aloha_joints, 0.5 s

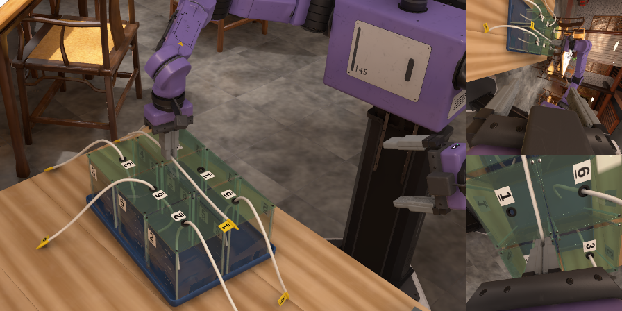R joints 105 36 71 71 73 102 -73, 613 -244 166, 0 0 -100, 96 -28 0, 5. L joints 132 48 37 68 38 -103 24, 566 260 354, -4 -90 -44, -9 -44 89, 94. Torso joints 728. Camera 1385 564 966, -63 -51 -59, -66 75 5
[2.311, 0.843, 0.639, 1.185, 0.664, -1.794, 0.413, 1.00, 1.836, 0.634, 1.232, 1.239, 1.278, 1.776, -1.277, 0.05, 0.728]

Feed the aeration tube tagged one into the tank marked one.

[2.311, 0.842, 0.639, 1.185, 0.664, -1.794, 0.412, 1.00, 2.056, 0.602, 1.279, 1.099, 1.333, 2.055, -1.598, 0.06, 0.728]
